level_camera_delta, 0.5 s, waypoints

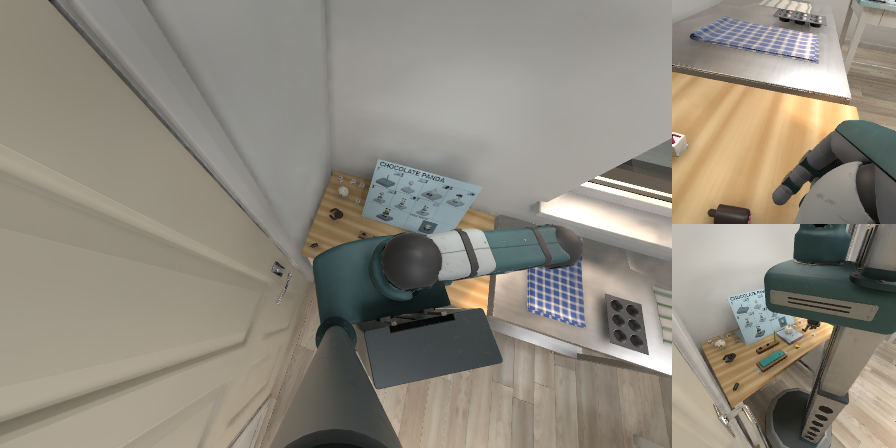R 444 981 166, 16 86 48, 86 12 -50, 12, tips 15 28 125, 16 66 125, 6 44 74. Base. Camera 1027, 0 93 36, 100 0 0

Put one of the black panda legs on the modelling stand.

R516532527500491500499t500500499i500500501m500499500 B500500500
